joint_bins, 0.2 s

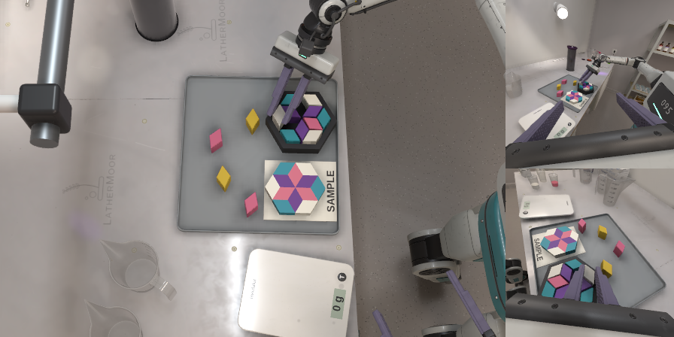R joints 105 78 -110 93 -56 55 -50, 525 -347 968, 39 53 -75, 81 -59 0, 25. L joints 40 42 4 135 -73 83 16, 345 96 1184, 23 -90 -36, -88 -35 33, 128. Torso joints 349. Camera 635 259 2414, -3 -32 -95, -100 8 0

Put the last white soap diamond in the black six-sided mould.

124 128 127 128 129 124 125 41 128 128 128 128 128 128 128 255 128
